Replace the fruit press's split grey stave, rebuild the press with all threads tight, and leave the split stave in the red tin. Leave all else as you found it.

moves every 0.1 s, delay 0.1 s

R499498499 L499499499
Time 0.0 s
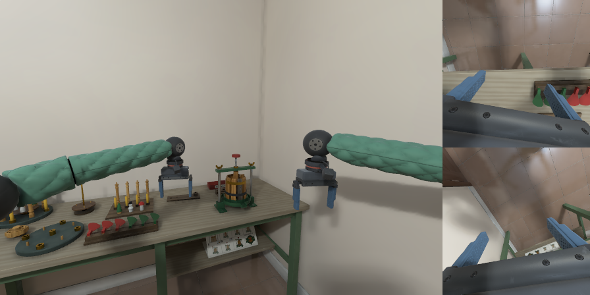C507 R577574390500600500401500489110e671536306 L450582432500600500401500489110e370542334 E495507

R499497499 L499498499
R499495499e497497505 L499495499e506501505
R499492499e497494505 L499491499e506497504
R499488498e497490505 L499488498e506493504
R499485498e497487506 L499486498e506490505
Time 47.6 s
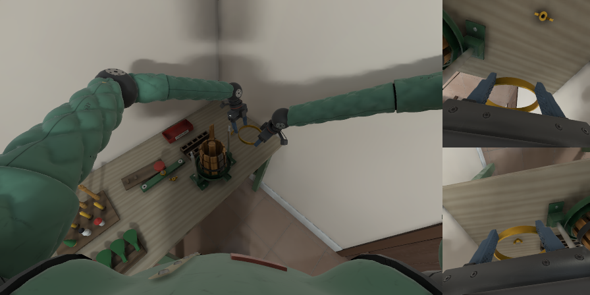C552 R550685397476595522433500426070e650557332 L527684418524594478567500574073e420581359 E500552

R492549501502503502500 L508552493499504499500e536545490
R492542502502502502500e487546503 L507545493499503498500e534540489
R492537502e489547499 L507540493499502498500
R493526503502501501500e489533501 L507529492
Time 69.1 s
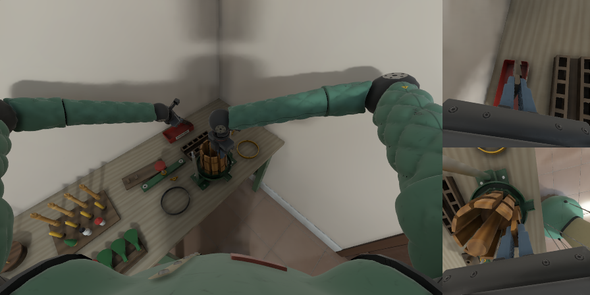C552 R499668363501600499570499428009e620576351 L439684437521577560565534432009e349577325 E500552

R501510499 L487526491
R501510498 L480521487
R501510498 L474525485499500500500
R501509499 L476528488
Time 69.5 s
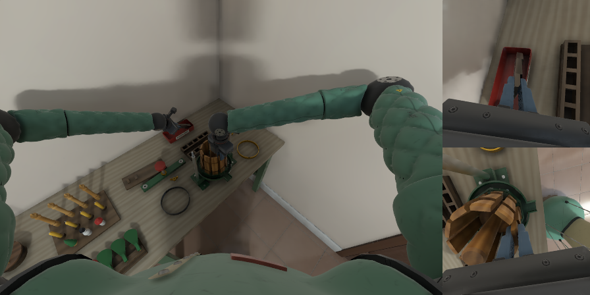C552 R499673363501600500570499428009e619579351 L432695433522576561566535433010e348584321 E500552

R500506500 L479530492
R501503500 L481531495
L485531498
L489527499
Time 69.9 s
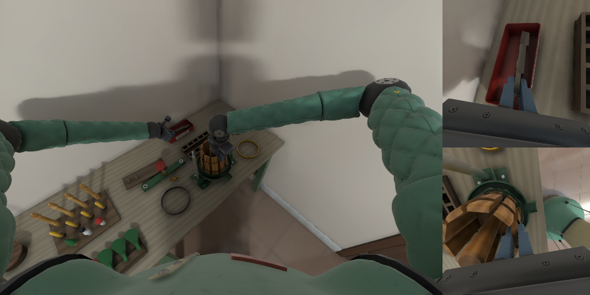C552 R500674363501600499570498428009e618580352 L424707431523576561566534433010e347590318 E500552

L494515499
L498505498
hold
hold
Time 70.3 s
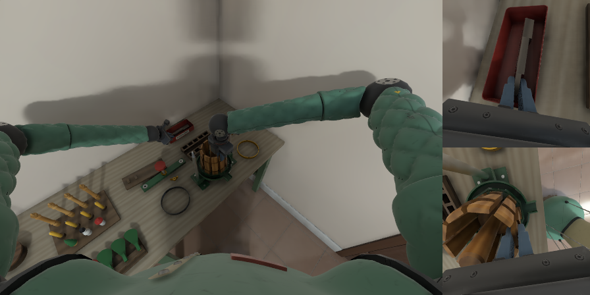C552 R500674363501600499570498428009e619580351 L421713431523576561566534433009e348593317 E500552

R501498499500500500500
hold
hold
hold
hold
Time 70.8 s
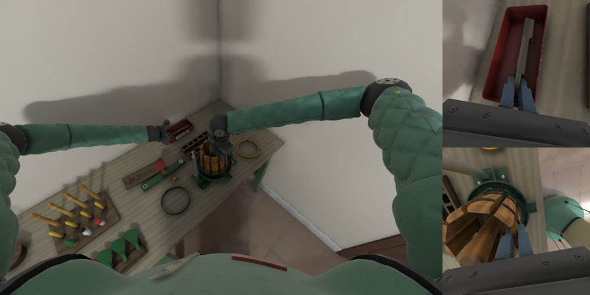C552 R500674363501600499570498428009e619580351 L421713431523576560566534433009e348593317 E500552

R501499499500500500517 L501499499500500501517
R501499499
hold
hold
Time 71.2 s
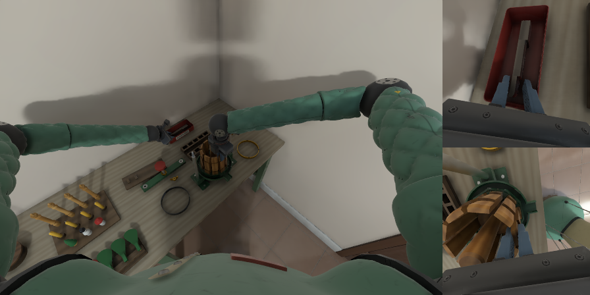C552 R500674363501600499570498428019e619580351 L421713431522577560565534433026e348593317 E500552

L502499498
hold
R501495499 L501495498
R501484499501500500500 L501482499
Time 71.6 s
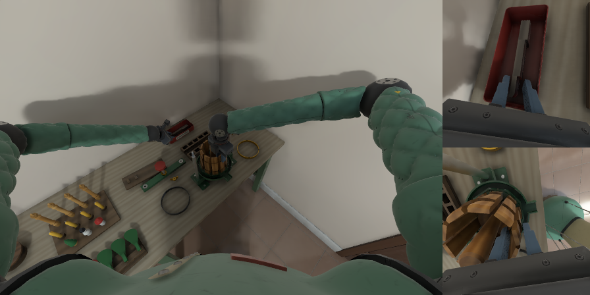C552 R500674363501600499570498428026e619580351 L421713431522577560565534432026e348593317 E500552

R500471498501501500503 L500467498499499500503
R497459494500504501500 L499453494497494501500
R492456489498507502506e500485503 L498450485495487503506
R484467478498510503500e493492505 L499456470492480504500
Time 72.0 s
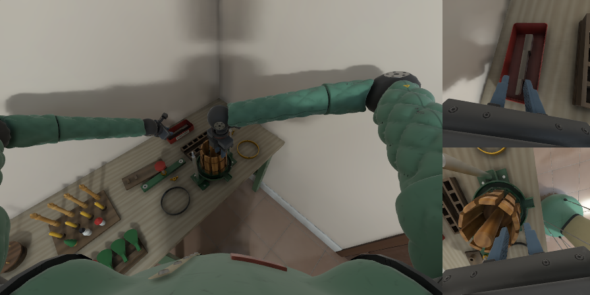C552 R499661361500600499567499426032e620575351 L420698429517579559569533436032e344584316 E500552

R476485468498513504507 L497469455489475503505
R467500458497516505500 L497480443486469502500
R462510454496519506507 L497487439485467502505
R461516454497521507500 L499490437484465500500
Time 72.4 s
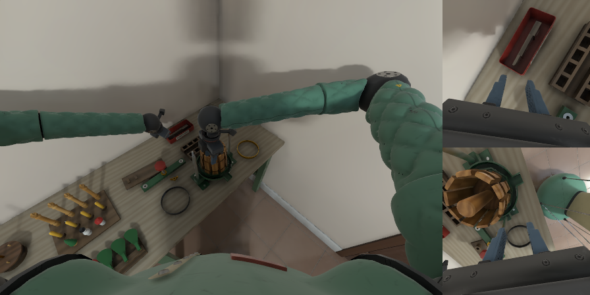C552 R487656348494600496550500414046e616576353 L419686410494588547588527462042e338578312 E500552

R463521454497523507507 L499491435483463498505
R466529457498524508500 L501491435483463496500e498503496
R470538463499523508507 L502491436484463495506e495502493
R476547471499523508500 L503491437484463492500e492505487
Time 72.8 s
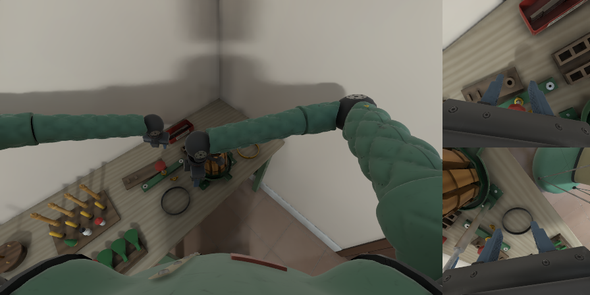C552 R472667329482598496518500402060e606594352 L419683383480596518598519507053e336578308 E500552

R483551480500522508505 L504493438486463490505e486505479
R489551488501519507500 L505496438487463489500e483505473
R494548494501516506503 L506502437488463488505e481507467
R499542498501512505500 L506510440490464486500e480508462
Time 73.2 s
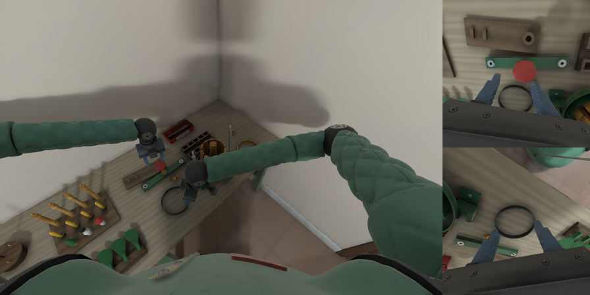C552 R465689322472596503488500401068e603617343 L421681358493599492584510554063e329579299 E500552

R501536500502510504500 L506520445493465486503e481508461
R501529501501507503500 L506529455495469487500
R501522501501505502500 L505535468496474488503
R502515501501503501500 L504536481498479490500
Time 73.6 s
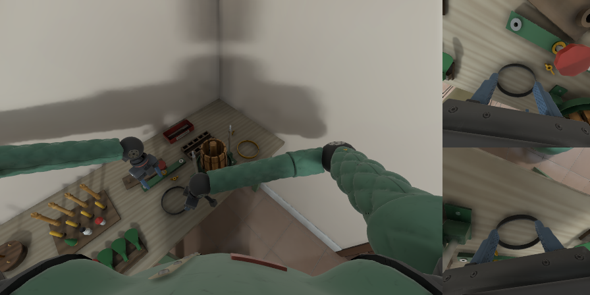C552 R464703323467594508476500403068e605630335 L424690338518597485551504586069e321581283 E500552

R502509500501502500500 L503533491499484493500
R501503500500501500500 L503527496500488495500
L503521498500491496500
R501498499 L501513499500495498500
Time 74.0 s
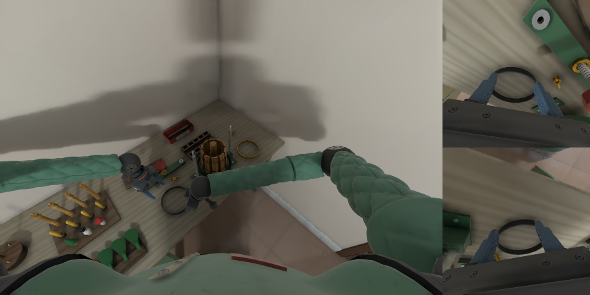C552 R465707323467594509473500404068e606633332 L425704334531595489531501595069e320587277 E500552

L501507499500497499500
L501502498
hold
hold
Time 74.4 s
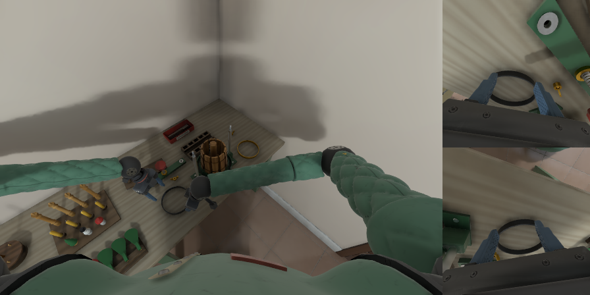C552 R465707323467594509473500404068e606633332 L425707334533594490527500596069e320589276 E500552

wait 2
R499506500 L501507500
R497514501e493504500 L502514500
R497518500e492505499 L503517499
R497515500e493505498 L504515498501500500500
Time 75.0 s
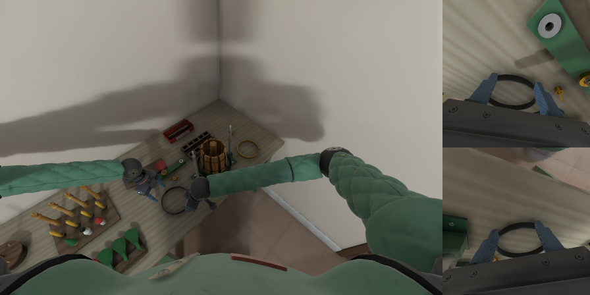C552 R464711323467594509473500404068e604634332 L425711334533594490527501596069e321590277 E500552

R495511501e492505499 L506511497
R493505502e490503502 L509505497
R492501502e489502503 L511501496
R492497502e490500504 L510497496
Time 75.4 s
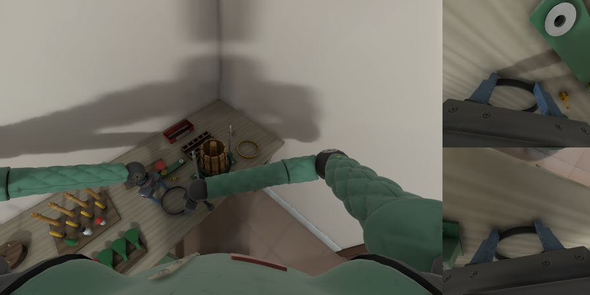C552 R461716324468594509473500404068e602636331 L427716333533594491527500596069e323594279 E500552

R492489502e492498505 L511489497
R492478502e495494507 L511478497
R492462501501501503500e497488510 L511464496
R492451501e499484513 L511454496
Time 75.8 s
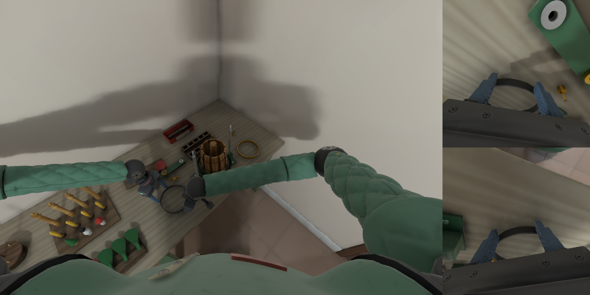C552 R461711324470595508473500404068e600634332 L428710333530595491528500596069e323592278 E500552

R492445501e499483514 L511447496
R492443501e498482514 L511444496499499496500
R492442501501501504500e497481514 L511443496
R492442501e497479515 L511443496
